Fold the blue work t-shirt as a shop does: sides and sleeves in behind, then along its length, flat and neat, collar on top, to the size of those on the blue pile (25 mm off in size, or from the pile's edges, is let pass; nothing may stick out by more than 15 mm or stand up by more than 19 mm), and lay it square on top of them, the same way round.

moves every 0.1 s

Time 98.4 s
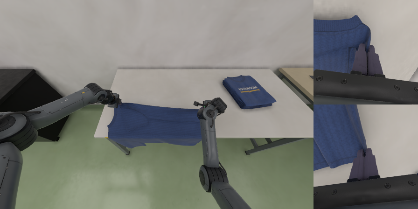C554 R583662354504589545509455589004e561639251 L429662370504589545509454589006e397570276 E500554

R500501513 L500501515
R500502511 L500500513501500500500
R500500507501500499500 L501500508
hold
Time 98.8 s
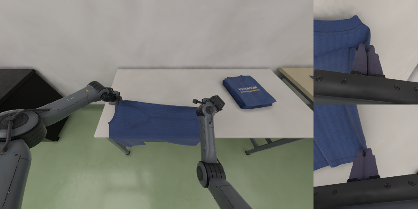C554 R582663359505589546509454588004e558637254 L429662375505588546509453588006e402571279 E500554

hold
hold
hold
hold
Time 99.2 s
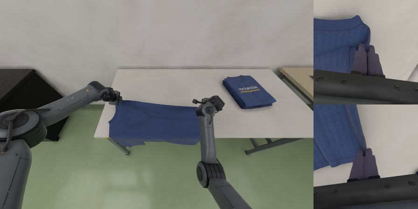C554 R582663359505589546509454588004e558637254 L429662375505588546509453588006e402571279 E500554

L499500501
hold
hold
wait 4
L499500500
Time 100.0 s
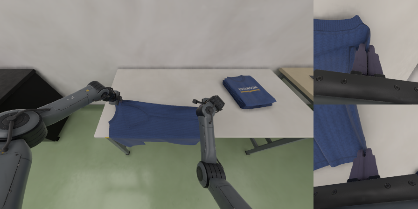C554 R583663359505589546509454588004e558637254 L429663375505588546509453588006e402571279 E500554

R499500501 L497500499 B500500499
R495500503 L494500498 B500500496
R491500504501499500500 L491500497500499500500 B500500493
R488500506501498500500 L487500496500498500500 B500500490
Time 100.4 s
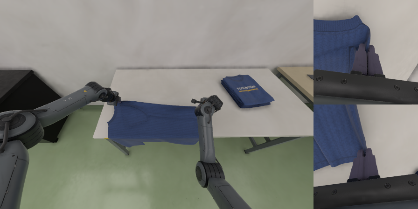C554 R580663360505588547508453588004e557636255 L426663374504588546508453588006e400571277 E500554

R485500507500497501500 L484500493500497500500 B500500488
R482499508500497501500 L480499492501497500500 B500500485
R480499509500497500500 L478499491501497500500 B500500483
R477501510500496500500 L476500489500496500500 B500500481
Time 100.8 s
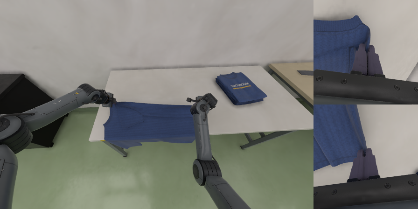C554 R572663364502588547504453588004e553634257 L417662370502588547504453588006e393571273 E500554

R475500511500496500500 L474501488500495500500 B500500480
R474499510500496500500 L473500487500496500500 B500500478
R473500510500496500500 L473500486500496500500 B500500478
R473500510500496500500 L473500486500495500500e483495486 B500500478
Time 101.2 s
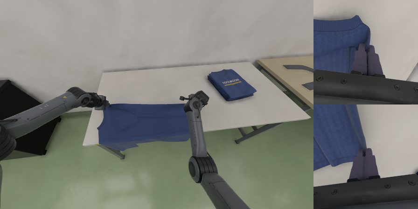C554 R560663369499589546498454589004e548631259 L406663364499588547498453588006e384570267 E500554

R473500509500496500500 L474500486500495500500 B500500478
R474499508501496500500 L475499486500496500500 B500500479
R475500507501496500500 L476500486500496500500 B500500480
R477500506500496500500 L478500487500496500500 B500500481
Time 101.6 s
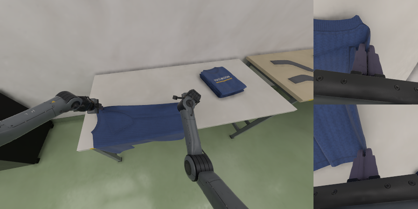C554 R549664372496588547493453588004e543628261 L395663358496588547492453588006e378570261 E500554

R479500506500497500500 L481500488500497500500 B500500483
R482499505500497500500 L484500490500498500500 B500500486
R485500503 L486500491500498500500 B500500488
R489500502500498500500 L490500493500498500500 B500500491
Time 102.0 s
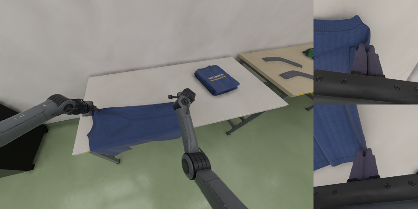C554 R541664374494589546489454588004e540626262 L388663354494588547489453587006e373570256 E500554

R493500502 L494500496 B500500494
R497499502 L496500498500499501500
hold
hold
